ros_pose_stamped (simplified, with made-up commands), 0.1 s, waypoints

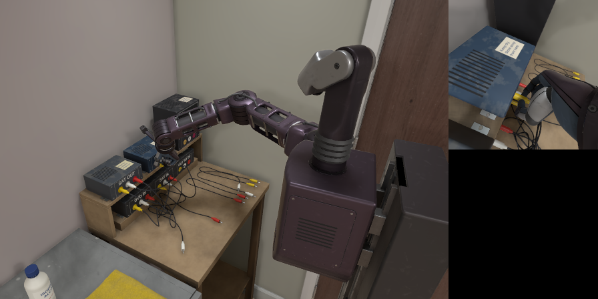R 611 -286 958, 40 21 -89, -18 -94 -31, 0, tips 15 30 90, 15 47 92, 5 38 53, -8 36 47, -18 35 43. Base. Camera 56 538 1619, 30 -80 -51, -93 -37 3
pose: {position: {x: 0.6115, y: -0.2858, z: 0.9578}, orientation: {x: -0.965, y: 0.119, z: -0.191, w: 0.135}}
gripper: {position: 0.0000}
thumb: {thumb_x: 0.0147, thumb_y: 0.0299, thumb_z: 0.0904}
index: {index_x: 0.0154, index_y: 0.0471, index_z: 0.0917}
middle: {middle_x: 0.0053, middle_y: 0.0379, middle_z: 0.0527}
ring: {ring_x: -0.0084, ring_y: 0.0363, ring_z: 0.0470}
little: {little_x: -0.0182, little_y: 0.0350, little_z: 0.0425}
base: {forward: 0.0000, left: 0.0000, turn_left: 0.000}

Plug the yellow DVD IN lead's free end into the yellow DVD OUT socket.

pose: {position: {x: 0.6114, y: -0.2859, z: 0.9578}, orientation: {x: -0.965, y: 0.114, z: -0.193, w: 0.136}}
thumb: {thumb_x: 0.0137, thumb_y: 0.0299, thumb_z: 0.0904}
index: {index_x: 0.0154, index_y: 0.0461, index_z: 0.0917}
ring: {ring_x: -0.0086, ring_y: 0.0356, ring_z: 0.0468}
little: {little_x: -0.0179, little_y: 0.0350, little_z: 0.0424}
base: {forward: -0.0002, left: 0.0000, turn_left: 0.000}
